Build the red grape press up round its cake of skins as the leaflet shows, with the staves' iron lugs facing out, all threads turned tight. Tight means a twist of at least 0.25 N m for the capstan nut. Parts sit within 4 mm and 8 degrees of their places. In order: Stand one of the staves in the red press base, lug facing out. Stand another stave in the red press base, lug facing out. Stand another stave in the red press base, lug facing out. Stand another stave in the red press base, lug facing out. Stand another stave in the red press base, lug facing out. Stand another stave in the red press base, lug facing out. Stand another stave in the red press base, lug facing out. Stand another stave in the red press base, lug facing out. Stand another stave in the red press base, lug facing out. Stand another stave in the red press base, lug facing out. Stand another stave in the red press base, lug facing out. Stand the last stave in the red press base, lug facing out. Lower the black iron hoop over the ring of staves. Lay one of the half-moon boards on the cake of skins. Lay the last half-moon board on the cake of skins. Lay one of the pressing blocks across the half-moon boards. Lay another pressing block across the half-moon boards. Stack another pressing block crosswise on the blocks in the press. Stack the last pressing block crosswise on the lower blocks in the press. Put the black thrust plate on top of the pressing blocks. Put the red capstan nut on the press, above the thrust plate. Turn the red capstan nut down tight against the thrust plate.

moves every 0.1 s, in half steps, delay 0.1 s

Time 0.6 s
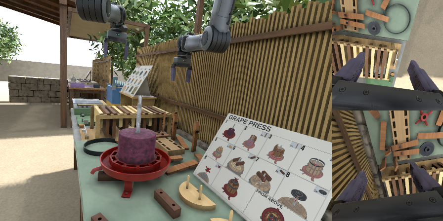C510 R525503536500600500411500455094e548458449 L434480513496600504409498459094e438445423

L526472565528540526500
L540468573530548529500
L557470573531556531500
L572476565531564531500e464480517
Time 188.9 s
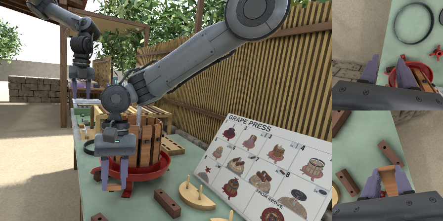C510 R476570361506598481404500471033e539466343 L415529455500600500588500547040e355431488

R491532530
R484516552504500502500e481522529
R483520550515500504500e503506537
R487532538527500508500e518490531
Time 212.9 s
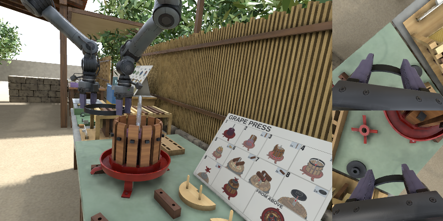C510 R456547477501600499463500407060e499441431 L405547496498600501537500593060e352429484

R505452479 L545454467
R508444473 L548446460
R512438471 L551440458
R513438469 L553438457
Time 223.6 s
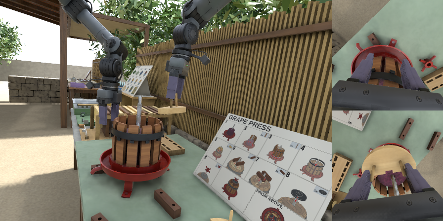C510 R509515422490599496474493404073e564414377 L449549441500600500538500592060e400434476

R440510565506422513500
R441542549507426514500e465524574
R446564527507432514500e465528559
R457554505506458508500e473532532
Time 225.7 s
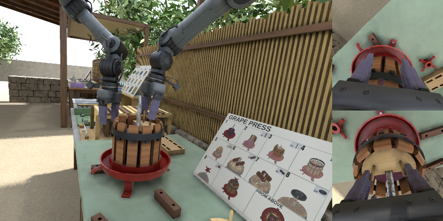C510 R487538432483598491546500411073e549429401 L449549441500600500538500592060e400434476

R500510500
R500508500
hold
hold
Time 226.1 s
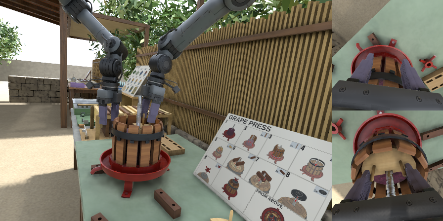C510 R487541432483598491546500411073e548431401 L449549441500600500538500592060e400434476

hold
hold
hold
R499500498
hold
hold
R500502500500500500515
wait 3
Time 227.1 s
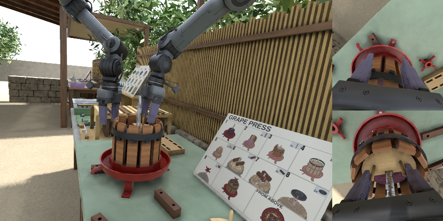C510 R487541432483598491546500411077e548431401 L449549441500600500538500592060e400434476

hold
hold
R501486502 L496500508
R507464503 L490498524
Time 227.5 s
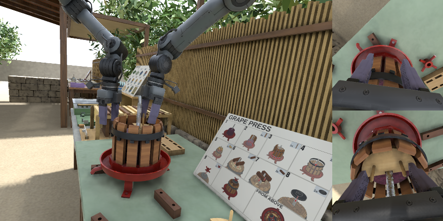C510 R487541431483598491546500411088e548431401 L449549441500600500538500592060e400434476

R518452495497514499500 L483496543
R536454478492540498500 L477494559
R552476455487562499500e540476437 L471492568
R561506437486572497500 L469492569
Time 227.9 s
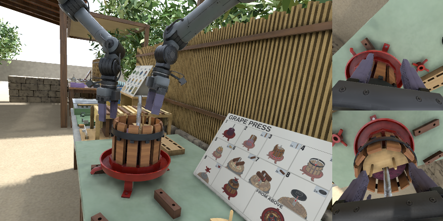C510 R493531428482598491527496404088e553426396 L444548451500600500538500592060e395432479

R564526426483578497500 L475494560
R562534424482582498500 L482496541
R563534429481582496500 L490496524
R561534433481582493500 L497500509
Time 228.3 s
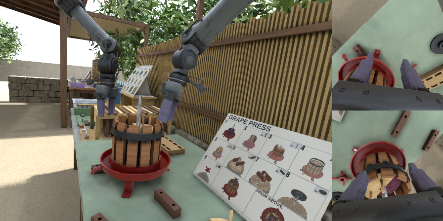C510 R507537412479597490466483407088e560425377 L439547463500600500538500592060e388427483

R556534436481580493500
R555532434481580496500e506490448 L499500498
R556532436479582497500e505488453
R556532436478582496500e503492457
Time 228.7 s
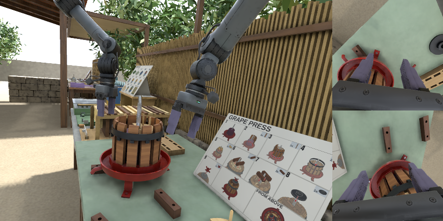C510 R520544398476596489419474448088e563423363 L439546463500600500538500592060e387427484

R554534437477580494500 Le507496500
R554534437477580494500
R556534436477580494500
R556534433477580494500
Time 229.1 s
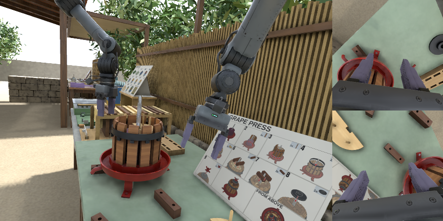C510 R532552384473595488404474511088e563422355 L439546463500600500538500592060e388426484

R560534431476580492500
R563536429474580493500
R564538426475578495500
R562540424477574494500
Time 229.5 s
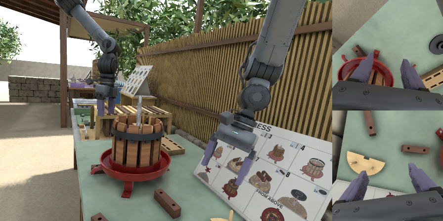C510 R546560368469594487429486569088e561423349 L439546463500600500538500592060e388426484

R556534436479560495500
R539524454485540496500
R522514476492522498500 L501500502
hold
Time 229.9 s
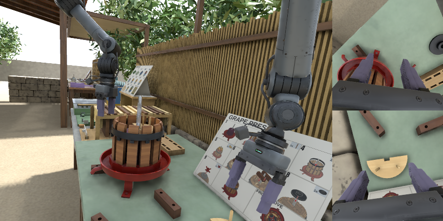C510 R556566356467594487461499592088e559429348 L439546463500600500538500592060e388426484

R502500499499500498500
hold
hold
R508510504500500500504
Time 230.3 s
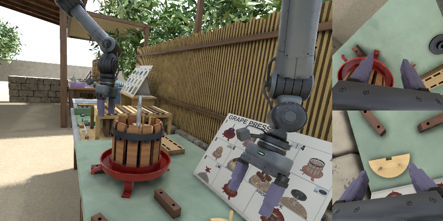C510 R557567355468594487463500593088e559430348 L439547464500600500538500592060e388426484

R513522508
R508538509502498499500
R499550503e480546531
R491556497
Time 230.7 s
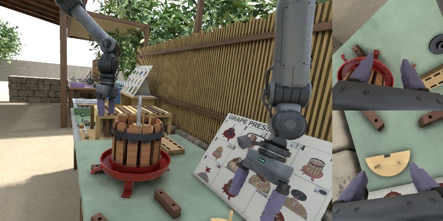C510 R558573356468594487462500593092e557435351 L439547464500600500538500592060e388426484

R486554497
R486542493
R489526495
R496512498
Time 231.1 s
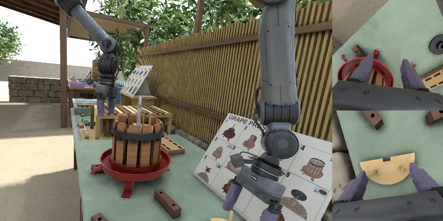C510 R555583355468594487462500593092e550445356 L439547463500600500538500592060e388426484

hold
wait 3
R501500502500500500470
hold
R500500500
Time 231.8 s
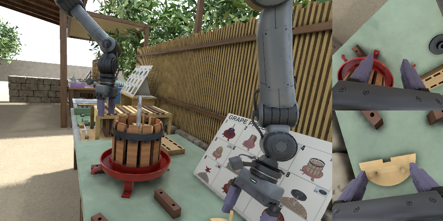C510 R555584355468594487462500593092e549447356 L439547463500600500538500592060e388426484

hold
hold
hold
R500488500
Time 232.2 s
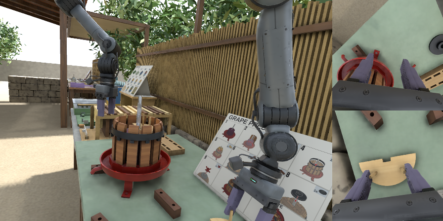C510 R555584355468594487462500593073e549447357 L439547464500600500538500592060e388426484

R500466500502498499500
R494440506506486498500
R478418517512470497500
R460410530518456498500
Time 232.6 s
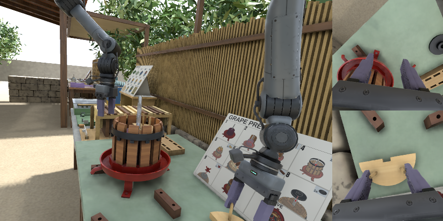C510 R555579355469594488460499592073e555438352 L439547464500600500538500592060e388426484

R447412536518448498500
R440416540519446497500
R439418541519442497500
R435422536518440495500
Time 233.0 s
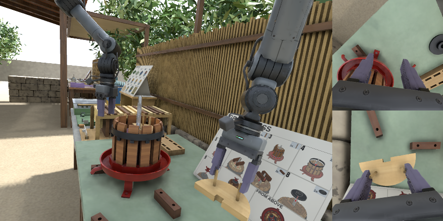C510 R544557363478597491427490568073e562419343 L439547464500600500538500592060e388426484

R429424531517438493500
R421430519516434492500
R415440506516432492500
R409454486513430491500
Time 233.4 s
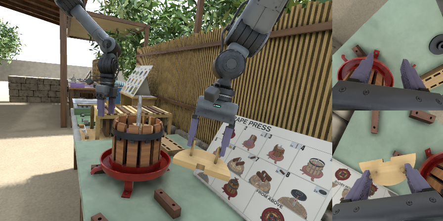C510 R529540370487599495404489524073e563409338 L439547464500600500538500592060e388426484

R405470470511430488500
R402482472511430488500
R398486489508428487500e497552524
R399484510504426485500e493576541
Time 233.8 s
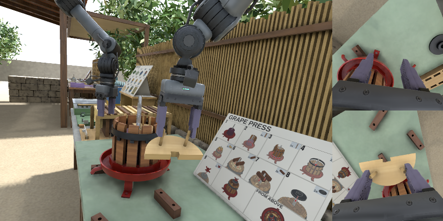C510 R508533365497600501405498470073e562411336 L439547463500600500538500592060e388426484

R403480531504426485500e486588551
R414482536503434486500e477590552
R434486542501446487500e470584537
R446488541499454488500e462578504
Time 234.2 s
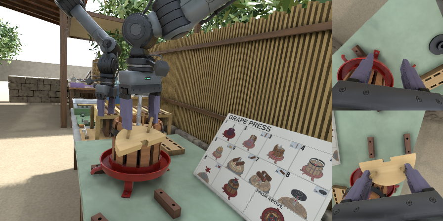C510 R487529370507600505435509425073e559429346 L439547464500600500538500592060e388426484

R449486549501456487500e447576475
R450486558498452487500e438580472
R453486573497446485500e433582490
R465484588496444483500e430576506
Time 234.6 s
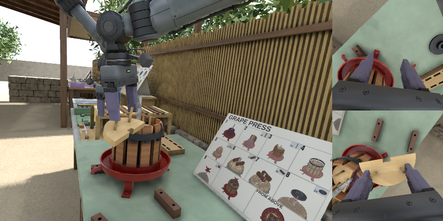C510 R475526381514599508467513406073e547447343 L439547463500600500538500592060e388427484

R479484605495442482500e430568514
R493488608494442480500e432560521
R500490611492444481500e440552536
R490498603493448483500e444548552
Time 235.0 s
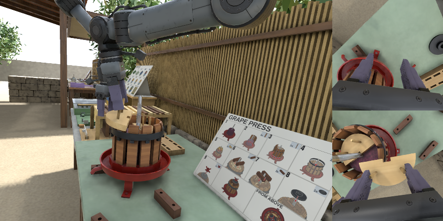C510 R470523399522597511506510401073e531462345 L439546464500600500538500592060e388426484

R477506588492452484500e447540562
R492516560495468489500e473520542
R517520532499488496500
R522514507
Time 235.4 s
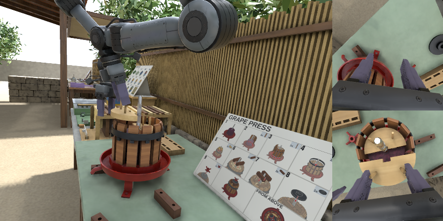C510 R467524420529594515543501410073e521471355 L439546464500600500538500592060e388426484

hold
R500500500
hold
R500500500
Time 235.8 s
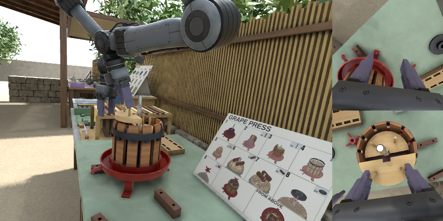C510 R470526423530594516545500411073e522470355 L439547464500600500538500592060e388426484

hold
R502500503500498500500
R509502506
R512504507497498499500
R511506505
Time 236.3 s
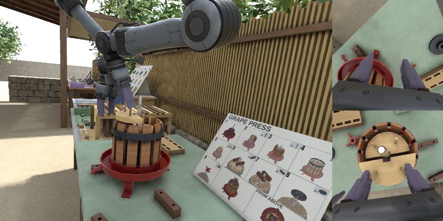C510 R471527423530594516546500411073e522470355 L439547464500600500538500592060e388426484

R505516504
R503532501
R500544500
R500546500
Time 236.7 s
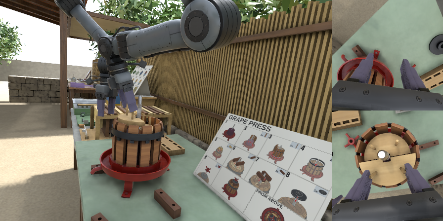C510 R472531424530594515546499411073e522470355 L439547464500600500538500592060e388426484

R501536502
R503522501
R503512501
R500510500
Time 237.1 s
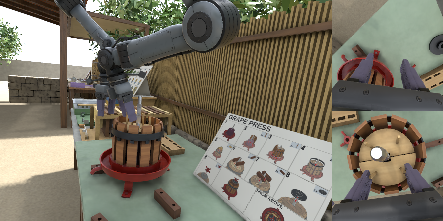C510 R473539424530594515546499411073e523470358 L439547464500600500538500592060e388426484

R500506500
R500502500
hold
R500500500500500500500
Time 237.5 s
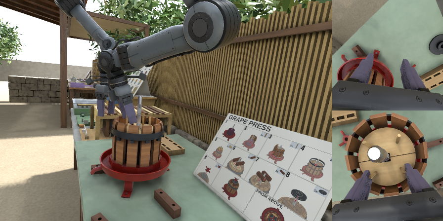C510 R473540424530594515546500411073e523469359 L439547463500600500538500592060e388426484

hold
hold
R500502500500500500515
hold
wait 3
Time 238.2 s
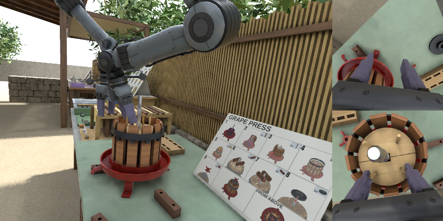C510 R473540424530594515546500411073e524469359 L439547463500600500538500592060e388426484

R500500500
hold
hold
R496490498
R489470495
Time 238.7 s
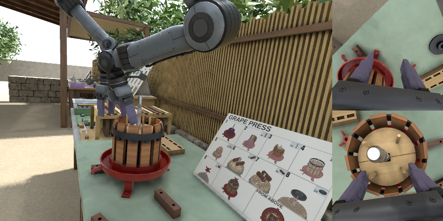C510 R473541424530594515546500411088e524469359 L439547463500600500538500592060e388426484

R484444491501504502500
R484418487502516506500
R495404482503526508500
R516404477504532509500
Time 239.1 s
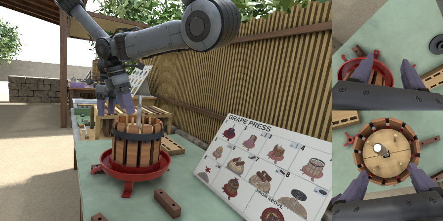C510 R470528422529595515542501409088e521470354 L439547464500600500538500592060e388426484

R542420469504538509500
R564450452502540511500e526468424
R574488441502542511500e536452411
R572528439502544511500
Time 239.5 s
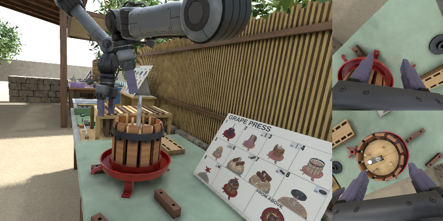C510 R478512415524597510515506401088e522467340 L439547464500600500538500592060e388426484

R561560447502544511500
R549578458502544511500
R543590464503546508500
R538596467502546506500
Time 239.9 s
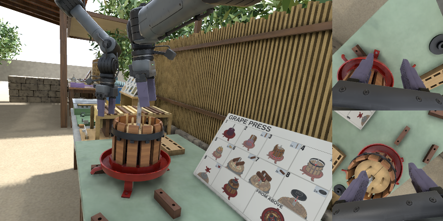C510 R492522403517598504481507402088e518459319 L439547463500600500538500592060e388426484

R536598471500544507500
R532600472500544507500
R530602473499544506500
R531602474498542504500
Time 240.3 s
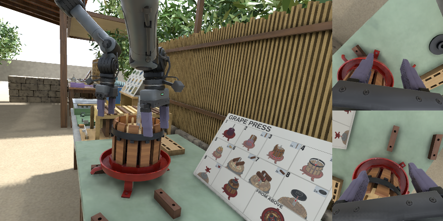C510 R500544396512599499448505415088e486463311 L439547463500600500538500592060e388426484

R527600475498540504500
R527600475496536505500e437528564
R523588477498530504500
R514562486498522501500
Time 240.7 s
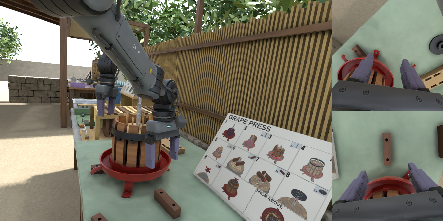C510 R506567390507600493424501435088e466469323 L439547463500600500538500592060e388427484

R509536489498512501500
R505514497
hold
R498500501
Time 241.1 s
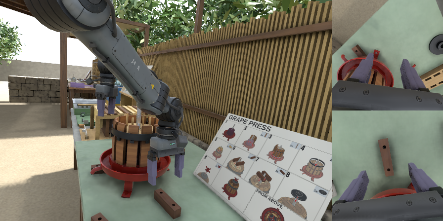C510 R509576387505600492418499443088e464472329 L439546464500600500538500592060e388427484

hold
R500500500500500500460
R500500500500500500460
R500500500500500500460
hold
R500500500500500500460
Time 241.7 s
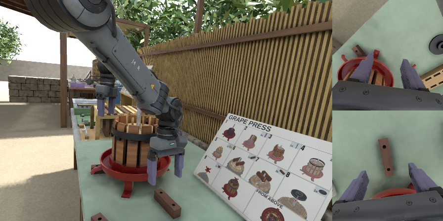C510 R509576388505600492418499443085e464472329 L439547463500600500538500592060e388427484

hold
hold
hold
R498504504
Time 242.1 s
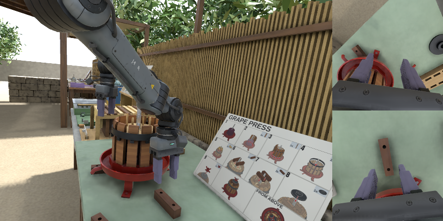C510 R509576388505600492418499443048e464472329 L439547463500600500538500592060e388427484

R492512510
R491526516
R492542513501502497500
R496554508
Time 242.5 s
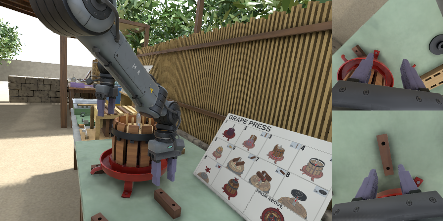C510 R507579389505600492418499443045e465473331 L439547463500600500538500592060e388427484

R500558500
R503552498
R502536496
R501520497
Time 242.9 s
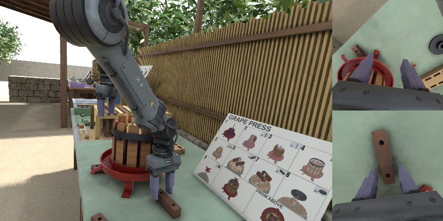C510 R507592390506599492417500444045e469476338 L439547464500600500538500592060e388427484

R502508499
hold
R500500500
hold
R498500501500500500468
hold
R500500500
